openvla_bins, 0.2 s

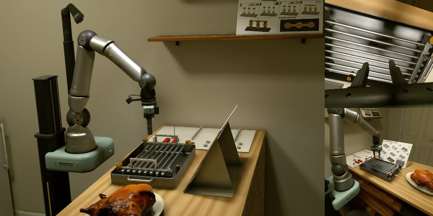R -56 102 1850, 4 97 22, -3 -22 97, 42. Base. Camera 690, -4 -97 -23

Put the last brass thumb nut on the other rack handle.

151 114 154 128 106 124 98 128 128 128
